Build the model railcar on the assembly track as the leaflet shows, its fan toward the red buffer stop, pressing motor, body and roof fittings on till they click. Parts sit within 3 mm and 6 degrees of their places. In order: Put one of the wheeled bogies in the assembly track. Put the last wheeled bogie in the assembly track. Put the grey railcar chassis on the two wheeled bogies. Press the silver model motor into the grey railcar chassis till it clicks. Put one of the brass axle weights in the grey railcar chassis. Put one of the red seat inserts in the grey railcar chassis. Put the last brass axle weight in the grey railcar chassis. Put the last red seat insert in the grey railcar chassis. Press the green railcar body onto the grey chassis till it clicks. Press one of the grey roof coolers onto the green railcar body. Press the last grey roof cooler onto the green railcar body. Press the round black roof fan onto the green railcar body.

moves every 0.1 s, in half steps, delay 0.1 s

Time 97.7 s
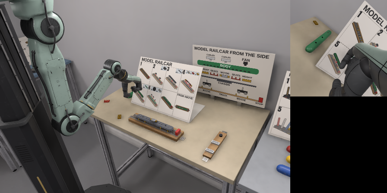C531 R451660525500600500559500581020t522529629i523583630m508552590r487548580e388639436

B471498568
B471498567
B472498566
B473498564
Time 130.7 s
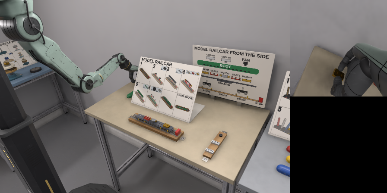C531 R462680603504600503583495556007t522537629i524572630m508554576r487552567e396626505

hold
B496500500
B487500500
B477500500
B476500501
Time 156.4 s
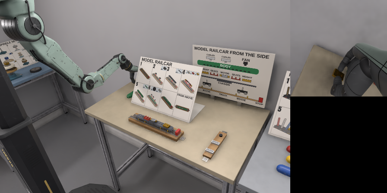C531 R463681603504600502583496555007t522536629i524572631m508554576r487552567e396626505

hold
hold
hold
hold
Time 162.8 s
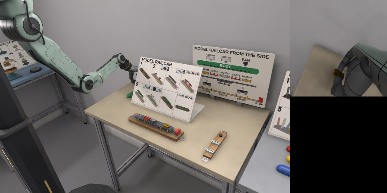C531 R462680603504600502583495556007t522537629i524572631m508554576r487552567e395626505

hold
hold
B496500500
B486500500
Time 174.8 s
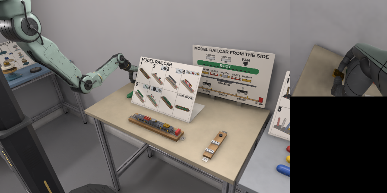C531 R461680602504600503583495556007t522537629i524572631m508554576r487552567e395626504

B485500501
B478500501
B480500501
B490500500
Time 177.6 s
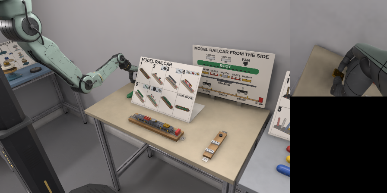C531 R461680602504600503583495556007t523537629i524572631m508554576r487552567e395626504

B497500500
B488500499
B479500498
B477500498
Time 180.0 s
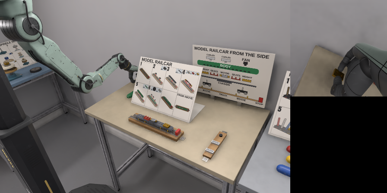C531 R460679602504600503583495556007t522537629i524572631m508554576r487552567e395626505

hold
hold
hold
hold
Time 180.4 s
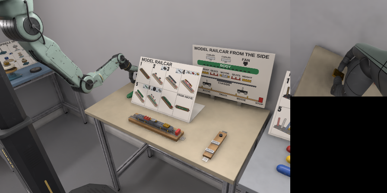C531 R461680603504600503583495556007t522537629i524572631m508554576r487552567e395626505

hold
hold
B493500499
B483500498
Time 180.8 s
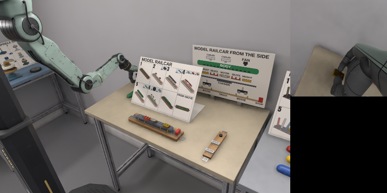C531 R461680603504600503583495556007t522537629i524572631m508554576r487552567e394626504

B476500498
B480500498
hold
hold
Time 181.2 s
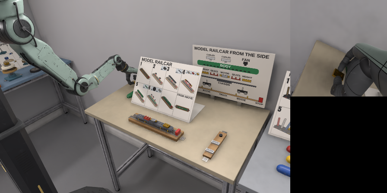C531 R456679594504600503583495556007t522537629i524572631m508554576r487552567e390626498

hold
hold
hold
hold
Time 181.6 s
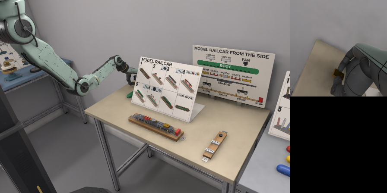C531 R457680596504600502583495556007t522537629i524572631m508554576r487552567e390626498

hold
hold
hold
hold
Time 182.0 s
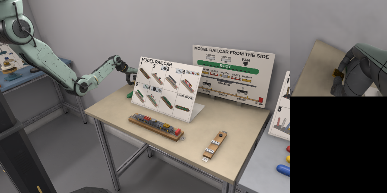C531 R457680596504600503583495556007t522537629i524572631m508554576r487552567e390626498

B502500500
B510500500
B520500500
B523500499
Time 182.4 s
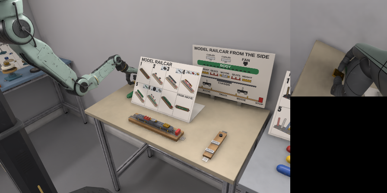C531 R458679597504600503583495556007t522537629i524572631m508554576r487552567e393626501

B515500499
hold
hold
hold
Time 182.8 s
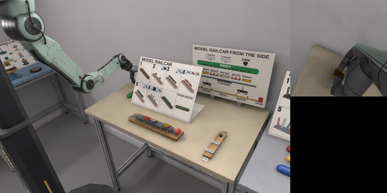C531 R463681602504600502583496555007t522537629i524572631m508554576r487552567e396626504

hold
hold
hold
hold
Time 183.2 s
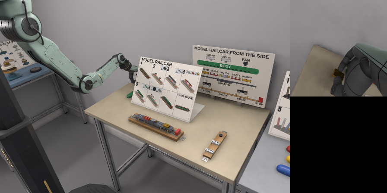C531 R462681602504600502583495555007t522537629i524572631m508554576r487552567e395626504

hold
hold
hold
B496500500
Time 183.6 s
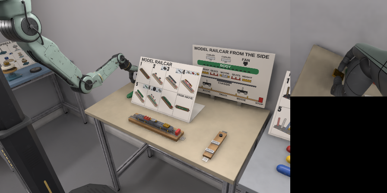C531 R462680601504600503583495555007t522537629i524572631m508554576r487552567e395626504

B486500500
B478500501
B479500501
B489500500
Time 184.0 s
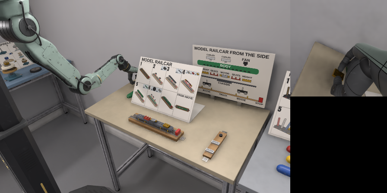C531 R458680597504600502583495556007t522537629i524572631m508554576r487552567e391626499

hold
hold
hold
Rt499505498
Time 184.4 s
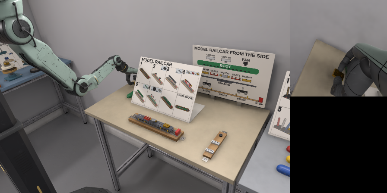C531 R457681596504600502583495555007t522537629i524572631m508554576r487552567e390626498

hold
hold
hold
hold
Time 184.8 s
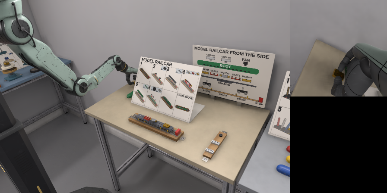C531 R457680595504600503583495555007t521537629i524572631m508554576r487552567e390626498

hold
B501500500
B508500500
B518500500
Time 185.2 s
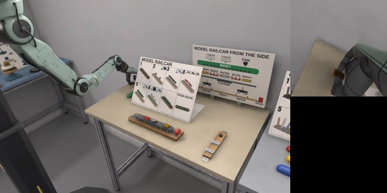C531 R457680596504600503583495555007t521537629i524572631m508554576r487552567e391626499

B523500499
B518500499
hold
hold
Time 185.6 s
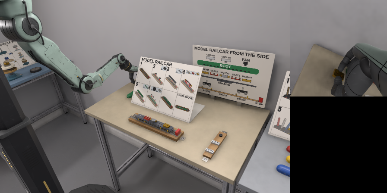C531 R463681603504600502583496555007t521537629i524572631m508554576r487552567e396626505

hold
hold
hold
Rt501505498
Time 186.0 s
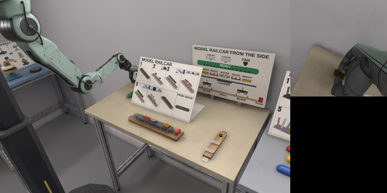C531 R462680601504600503583495555007t521537629i524572631m508554576r487552567e395626504

hold
hold
hold
hold
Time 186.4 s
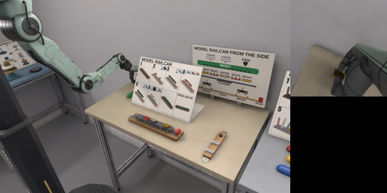C531 R462680601504600503583495555007t522537629i524572631m508554576r487552567e396626504

B497500500
B488500500
B477500500
B475500500
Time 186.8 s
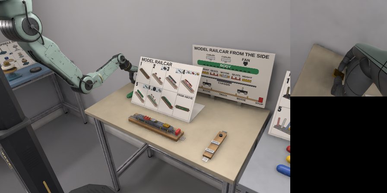C531 R461681600504600502583496555007t522537629i524572631m508554576r487552567e392626501

B484500500
hold
hold
hold
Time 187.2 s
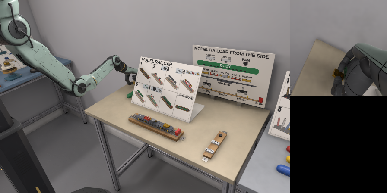C531 R456679594504600503583495555007t522537629i524572631m508554576r487552567e390626497

hold
hold
hold
hold
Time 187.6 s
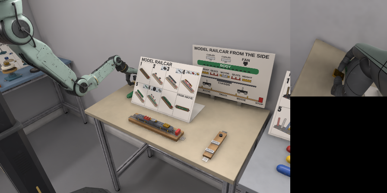C531 R456679594504600503583495555007t522537629i524572631m508554576r487552567e390626497

hold
hold
hold
B504500500
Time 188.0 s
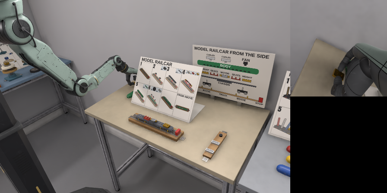C531 R457680595504600503583495555007t522537629i524572631m508554576r487552567e390626497

B514500501
B523500503
B524500503
B514500502
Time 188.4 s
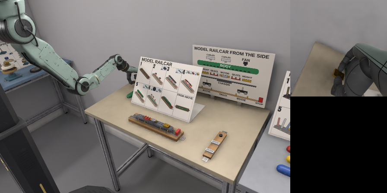C531 R460680600504600503583495556007t522537629i524572631m508554576r487552567e394626504

hold
hold
hold
hold
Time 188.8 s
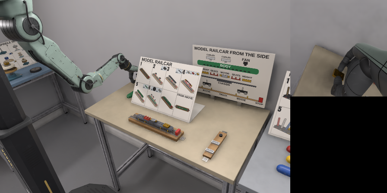C531 R461679602504600503583495556007t522537629i524572631m508554576r487552567e395626504

hold
hold
hold
hold
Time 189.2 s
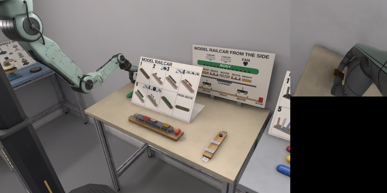C531 R461680603504600503583495556007t522537629i524572631m508554576r487552567e395626505

hold
hold
B494500500
B484500501
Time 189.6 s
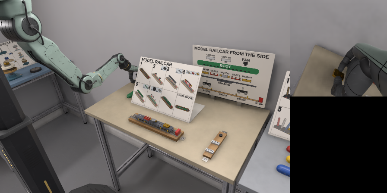C531 R461680602504600503583495556007t522537629i524572631m508554576r487552567e394626504

Rt502505499 B477500501
B480500501
hold
hold
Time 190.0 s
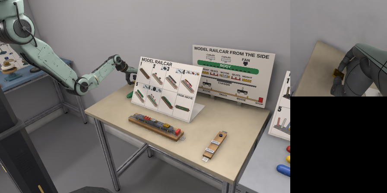C531 R454679595504600503583494556007t523536629i524571631m508554576r487552567e389626498

hold
hold
hold
hold
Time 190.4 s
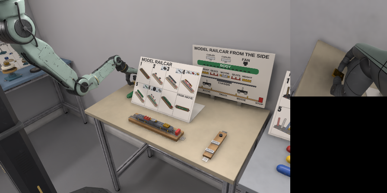C531 R456681597504600502583495556007t523536629i524571631m508554576r487552567e390626498

hold
hold
hold
hold
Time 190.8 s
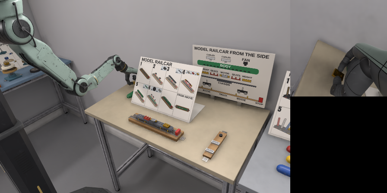C531 R456680596504600503583495556007t523536629i524571631m508554576r487552567e390626498

B502500500
B510500500
B519500500
B523500499
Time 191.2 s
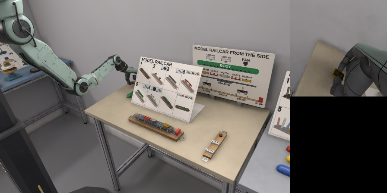C531 R457679598504600503583495556007t523536629i524571631m508554576r487552567e392626502

Rt500506497 B516500499
hold
hold
hold
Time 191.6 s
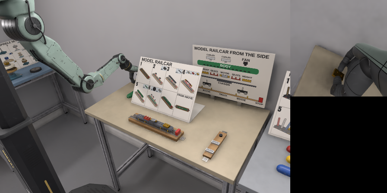C531 R462681603504600502583496556007t523537629i524572631m508554576r487552567e395626505

hold
hold
hold
hold
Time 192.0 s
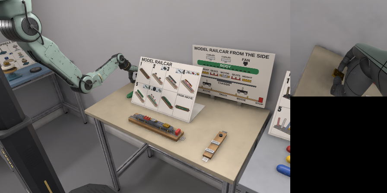C531 R461681603504600502583495556007t523537629i524572631m508554576r487552567e395626505

hold
hold
hold
B496500500
